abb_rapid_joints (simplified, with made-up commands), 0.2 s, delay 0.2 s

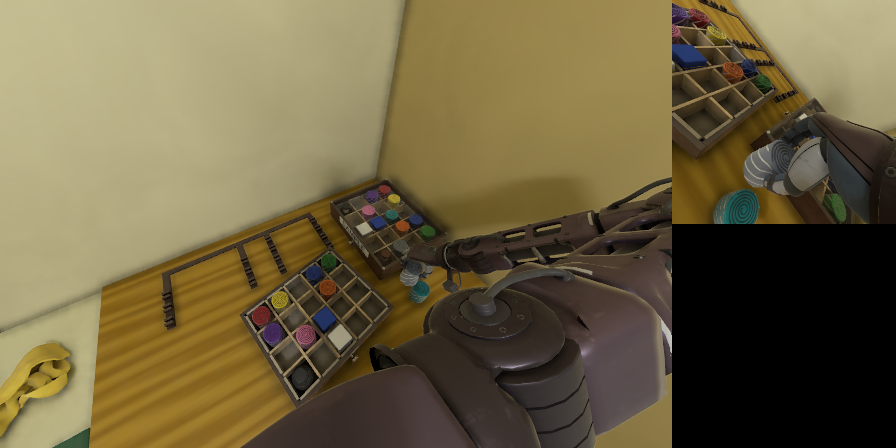R joints 47 103 -106 120 -26 -9 99, 255 -384 969, -1 0 -100, 97 26 -1, 38, tips 13 13 105, 20 63 105, 5 63 105, -8 34 54, -18 33 49. Torso joints 827. Base. Camera 114 -43 1547, 54 -32 -78, -52 -85 0
MoveAbsJ [46.8,103.4,-106.3,120.2,-26.4,-9.1,99.4], v10, fine, tool0;
g_MoveTo 37.5;
Set_thumb [12.9,13.2,104.6];
Set_index [19.9,63.2,105.2];
Set_middle [5.5,63.5,105.4];
Set_ring [-8.2,34.3,54.4];
Set_little [-18.2,33.1,48.8];
Set_torso [826.8];
Set_base [0.0,0.0,0.0];

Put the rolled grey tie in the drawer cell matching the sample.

MoveAbsJ [32.7,97.1,-85.3,113.8,-42.6,16.2,93.1], v500, fine, tool0;
g_MoveTo 35.7;
Set_thumb [13.0,15.1,104.5];
Set_index [19.8,63.3,105.1];
Set_middle [5.5,63.2,105.3];
Set_ring [-8.3,34.4,54.6];
Set_little [-18.0,33.1,48.8];
Set_base [-0.1,0.1,0.0];
